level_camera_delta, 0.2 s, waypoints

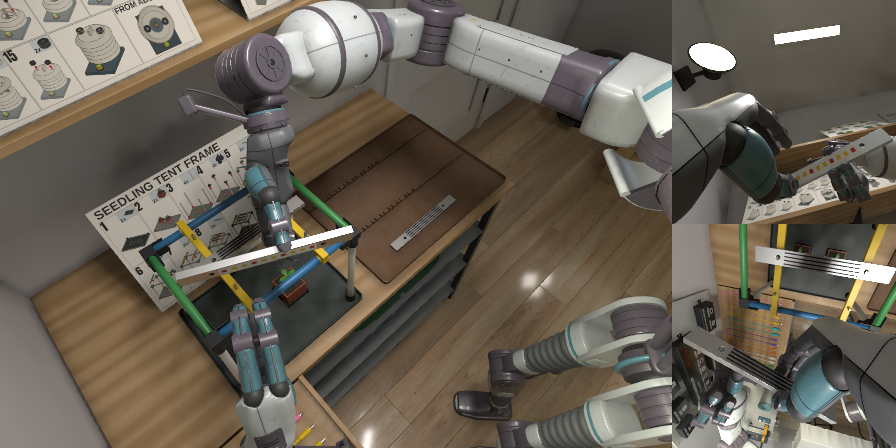R -81 524 323, 30 15 -94, -5 99 14, 20, tips 22 38 153, 34 78 154, 10 78 154. L -114 538 216, -28 -17 95, -5 99 16, 40, tips 21 -28 153, 34 -88 154, 9 -88 154. Base. Camera 1003, -1 82 57, 100 1 0

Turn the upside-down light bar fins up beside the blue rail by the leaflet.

R497500501500500501485t504534485i497483494m498482491 L500500500500500500501t500500500m500499500 B500500500
